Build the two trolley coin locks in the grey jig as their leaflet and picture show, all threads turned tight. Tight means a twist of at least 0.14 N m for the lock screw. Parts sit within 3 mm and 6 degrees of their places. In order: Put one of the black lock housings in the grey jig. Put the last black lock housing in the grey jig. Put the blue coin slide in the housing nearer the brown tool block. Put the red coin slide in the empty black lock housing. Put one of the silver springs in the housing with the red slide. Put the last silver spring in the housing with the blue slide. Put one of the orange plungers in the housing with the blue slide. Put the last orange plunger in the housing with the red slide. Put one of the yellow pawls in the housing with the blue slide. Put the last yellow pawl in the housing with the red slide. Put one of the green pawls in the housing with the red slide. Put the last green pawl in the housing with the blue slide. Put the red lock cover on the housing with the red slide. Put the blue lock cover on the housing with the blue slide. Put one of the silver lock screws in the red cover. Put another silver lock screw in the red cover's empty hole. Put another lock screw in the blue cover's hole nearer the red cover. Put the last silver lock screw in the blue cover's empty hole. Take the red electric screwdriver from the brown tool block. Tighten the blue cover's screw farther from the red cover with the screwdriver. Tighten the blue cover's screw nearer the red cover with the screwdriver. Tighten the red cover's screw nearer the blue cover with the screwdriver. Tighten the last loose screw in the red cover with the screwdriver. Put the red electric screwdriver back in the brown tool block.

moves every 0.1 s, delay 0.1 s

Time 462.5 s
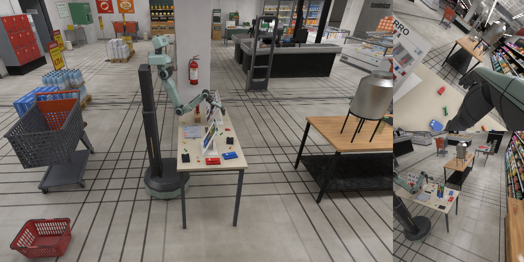C531 R547756768500600500600500510115t519487648i527625649m505626650r484626645e452752779

hold
Rm500498500
Ri497500500m500477498r500488501
Ri495500500m501448482r500451492
Ri493500499m502436455r502430465
Rm502455450r503442438
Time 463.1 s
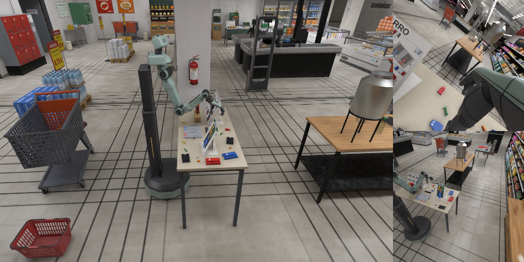C531 R547756768500600500600500510098t519487648i523624649m506584639r483590643e452752779

Rm502481465r503474446
Rm501496487r501495471
Rm500498492
Ri500501500m500500494
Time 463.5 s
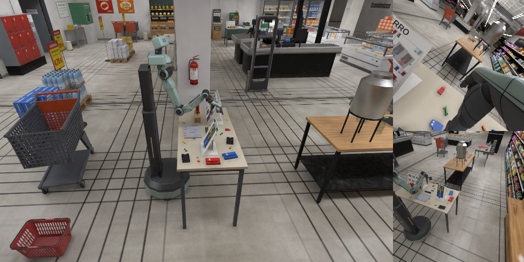C531 R547756768500600500600500510080t520487647i520621650m508553595r486548581e452752779

R503500497t500503501i500497500m500500496r500500499
R507500492499501500500t500507501i500493500
R512500485498502500500t500510501i500491500
R517500479497502500500t500511500i500491500
